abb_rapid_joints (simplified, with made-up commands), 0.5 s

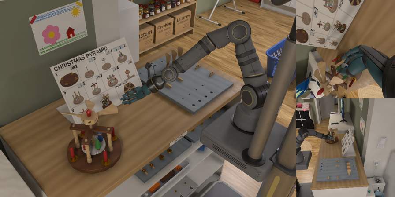R joints 17 31 59 117 10 -5 111, 456 370 184, 29 96 -1, 35 -12 -93, 27, tips 12 19 104, 20 59 105, 5 59 105. Torso joints 585. Base. Camera -309 976 971, 56 -54 -63, -69 -72 1
MoveAbsJ [16.9,31.2,59.4,116.5,10.5,-4.7,110.6], v10, fine, tool0;
g_MoveTo 27.4;
Set_thumb [12.5,19.3,104.1];
Set_index [20.3,59.1,105.4];
Set_middle [5.2,59.4,105.3];
Set_torso [584.9];
Set_base [0.0,0.0,0.0];

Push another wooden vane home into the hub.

MoveAbsJ [8.6,20.5,33.8,105.5,-1.3,24.4,115.6], v300, fine, tool0;
g_MoveTo 17.5;
Set_thumb [13.0,25.1,103.6];
Set_index [19.8,54.6,104.9];
Set_middle [5.2,55.5,104.8];
Set_base [0.0,-0.1,0.0];
